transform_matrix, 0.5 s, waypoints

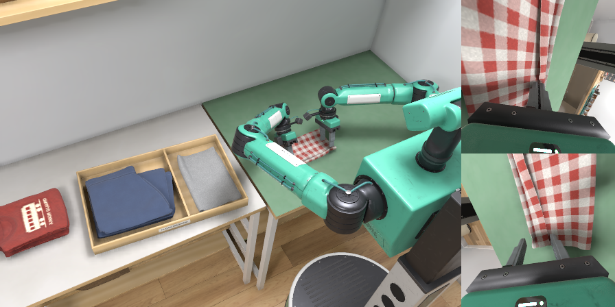R 534 -101 831, -30 0 -95, 95 -1 -30, 51. L 528 79 802, -67 0 -74, -74 1 67, 2. Base. Camera -338 843 2166, 57 -31 -76, -45 -89 3
right matrix: 0.008 0.953 -0.303 0.534 1.000 -0.008 -0.001 -0.101 -0.003 -0.303 -0.953 0.831; gripper: 0.051
left matrix: -0.010 -0.741 -0.672 0.528 -1.000 0.010 0.005 0.079 0.003 0.672 -0.741 0.802; gripper: 0.002
base: 0.000 0.000 0.000

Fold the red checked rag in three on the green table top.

right matrix: 0.006 0.952 -0.305 0.537 1.000 -0.007 -0.001 -0.100 -0.003 -0.305 -0.952 0.831; gripper: 0.048
left matrix: -0.010 -0.744 -0.668 0.528 -1.000 0.011 0.003 0.079 0.005 0.668 -0.745 0.801; gripper: 0.000
